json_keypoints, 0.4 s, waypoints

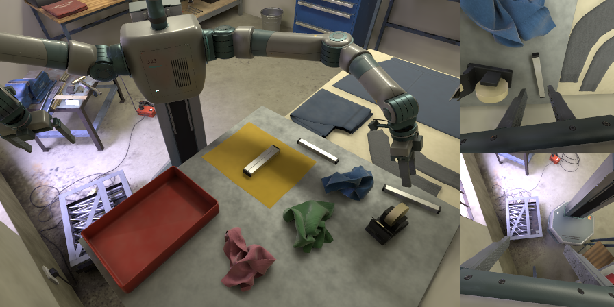R 350 -439 221, -37 0 -93, 0 100 0, 128. L 750 669 112, 32 27 -91, -65 76 0, 49. Base. Camera 1181 0 887, -67 14 -73, 25 97 -5
{"right": {"points": [395.2, -438.3, 332.1, 350.4, -512.7, 221.1, 350.2, -364.7, 220.6]}, "left": {"points": [711.5, 636.1, 220.5, 727.6, 695.0, 111.7, 772.0, 642.7, 111.5]}, "base": [0.0, 0.0, 0.000]}

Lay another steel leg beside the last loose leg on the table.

{"right": {"points": [395.2, -438.4, 332.1, 350.4, -512.8, 221.1, 350.2, -364.8, 220.6]}, "left": {"points": [730.7, 666.0, 127.0, 747.0, 725.4, 18.4, 791.9, 673.5, 18.4]}}
